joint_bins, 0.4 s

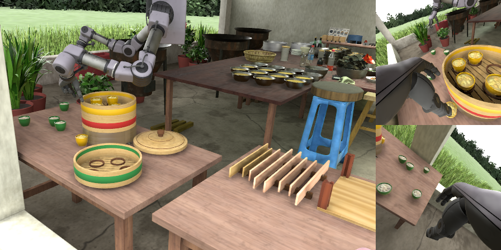R joints 35 20 77 47 -89 -49, 609 -341 253, 0 0 -100, 64 77 0, 69, tips 15 4 125, 24 88 126, 5 88 125, -11 40 66, -27 38 60. L joints 9 46 101 87 -94 -38, 410 362 249, -29 -17 -94, -50 87 0, 81, tips 15 1 125, 25 -94 125, 5 -94 125, -11 -40 66, -27 -38 59. Torso joints 527. Base. Camera -21 1933 711, -5 -94 -35, -100 4 5

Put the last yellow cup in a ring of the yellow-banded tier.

128 128 128 128 128 128 184 128 128 128 128 128 128 128 128 128 128 128 128 128 128 128 127 108 106 107 128 105 215 128 128 128 128 128 128 128 128 128 128 128 128 128 128 128 128 128 128 128
